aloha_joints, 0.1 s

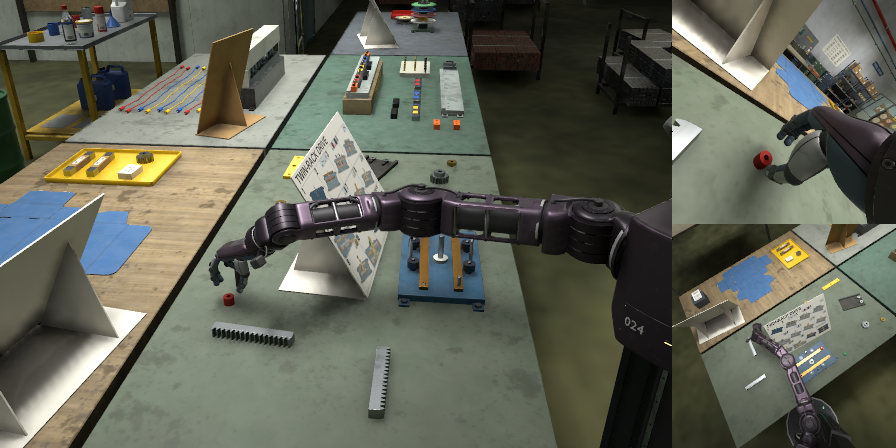R joints 85 60 -82 42 51 -55 50, 567 -629 48, 10 -16 -98, 54 -82 19, 36, tips 13 15 105, 20 64 105, 5 64 105, -8 34 55, -18 33 50. Torso joints 588. Base. Camera 974 387 739, -49 -74 -46, -83 56 -2
[1.483, 1.053, -1.438, 0.735, 0.894, -0.956, 0.868, 0.45, 0.013, 0.015, 0.105, 0.020, 0.064, 0.105, 0.005, 0.064, 0.105, -0.008, 0.034, 0.055, -0.018, 0.033, 0.050, 0.588, 0.000, 0.000, 0.000]

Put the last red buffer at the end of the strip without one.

[1.476, 1.054, -1.439, 0.739, 0.892, -0.952, 0.877, 0.45, 0.013, 0.015, 0.105, 0.020, 0.064, 0.105, 0.005, 0.064, 0.105, -0.008, 0.034, 0.055, -0.018, 0.033, 0.050, 0.588, 0.000, 0.000, 0.000]
